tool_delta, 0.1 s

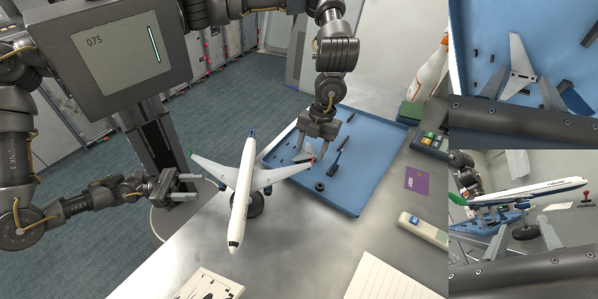R -133 509 360, 97 -18 -19, -20 -3 -98, 50. L 206 546 491, -13 98 -15, 80 1 -60, 58. Base. Camera 574, -8 72 69, 99 11 0

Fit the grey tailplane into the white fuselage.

R500500500 L500500500500500500463 B500500500
